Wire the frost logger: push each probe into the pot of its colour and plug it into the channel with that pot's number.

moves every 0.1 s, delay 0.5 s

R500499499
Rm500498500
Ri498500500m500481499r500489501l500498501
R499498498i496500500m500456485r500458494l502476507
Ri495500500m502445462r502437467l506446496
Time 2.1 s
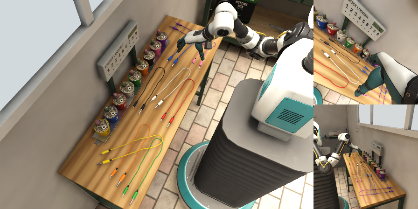C560 R538712442500600500410500544096t515488623i521606624m504606625r487607622l472604602e619713451

Rm502460456r503450448l507439468
Ri498500500l505462455
Rl501489465
Rm500499494l500500486
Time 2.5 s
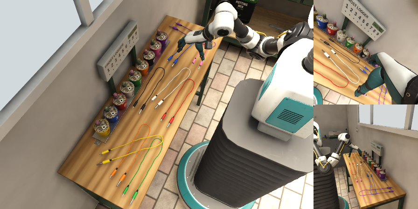C560 R538712442500600500410500544092t515488623i519605624m504583622r487589622l472597606e619713451

Rt500501500i500499500m500500495r500501495l500501494
R500497499t500512501i500489501
R500494499t500514501i500488501
R499494499t500513499i500485495r500500499
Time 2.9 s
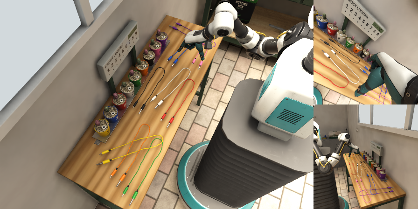C560 R538712442500600500410500544072t515488623i516605624m506544579r490540571l479538566e619713451

Rt500511493i500486488
Rt500513485i500487484
Rt501510485i501490488
Rt501511489i501490494
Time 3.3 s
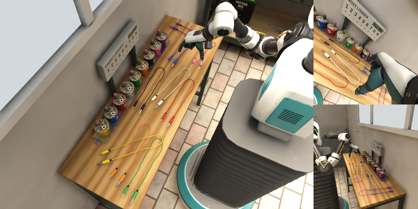C560 R538711442500600500410500544054t515500624i516594625m506544574r490541566l478539560e618712451

Rt501511495i501490498
R500498498t501509498i502488500
R500497497t501510499i501488500
Ri501495500
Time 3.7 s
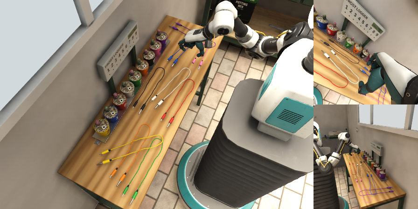C560 R538711442500600500410500544030t516515609i516576608m506544574r490540566l478539560e618712451

R499498498i500495500
Rt500506500
Rt500501500i500498499
Rt501505497i502490495m500500499r500500498l500501498
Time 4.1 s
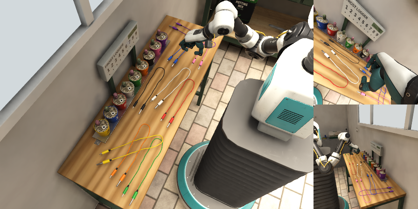C560 R538711442500600500410500544013t517526606i518564608m506543574r490540566l478539560e618712451

Rt500502500i500499500m500500501r499500500l501500500 B500503503
Rt500502500i500500501m500500501r499500500 B499510510
Rt501509497i501493497m500500499r500500499l500500499 B497521521
Rt500501501i500501501m500501500r501500500l500501500 B495533531
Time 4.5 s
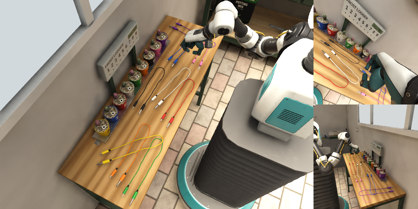C560 R538710441500600500410500544004t517533606i518560608m506543574r490540566l478539560e617712451

Rl500500501 B493542540
Rm500500501r500500501l500500501 B492549547
B491554552
B490556555
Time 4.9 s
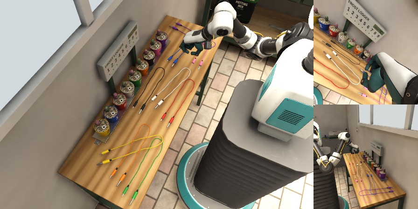C560 R534711436500600499409500541000t518537605i519555607m506543574r490540566l479539559e612713447

B490555555
B491553553
B492548547
B493541540
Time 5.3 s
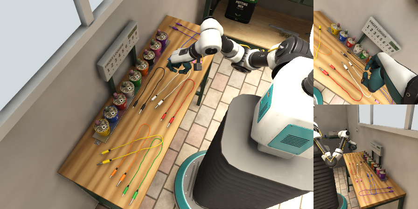C560 R518710404500600500404500528000t518536607i519558608m506544574r490540566l478539560e594713426

B495533532
B497523522
B498512512
hold
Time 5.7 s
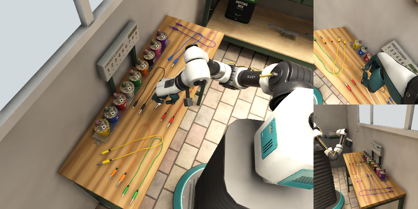C560 R505710366500600500401500512000t518536607i519558608m506543574r490540566l478539560e578712402

hold
hold
hold
hold
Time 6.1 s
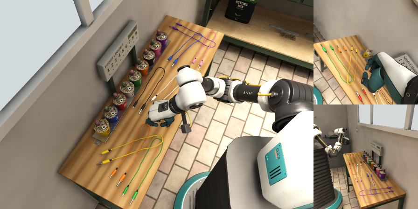C560 R502710348500600500400500505000t518536607i519558608m506543574r490540566l478539560e571712390

hold
hold
hold
R500499500
